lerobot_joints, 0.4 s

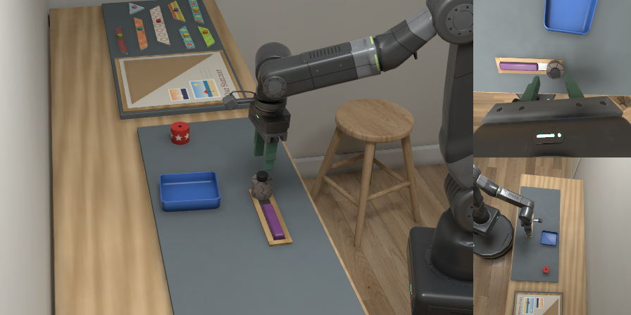R joints -6 21 85 0 70 160, 520 -13 124, 6 1 -100, 44 -90 2, 50. Torso joints 349. Camera 406 1425 1047, 10 -84 -54, -99 -13 1
{"j1.pos": -6.4, "j2.pos": 21.2, "j3.pos": 85.2, "j4.pos": 0.2, "j5.pos": 70.0, "j6.pos": 160.1, "grip.pos": 46, "t1.pos": 348.9}

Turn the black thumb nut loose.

{"j1.pos": -5.3, "j2.pos": 23.7, "j3.pos": 83.6, "j4.pos": 0.0, "j5.pos": 72.5, "j6.pos": 161.1, "grip.pos": 46, "t1.pos": 348.9}
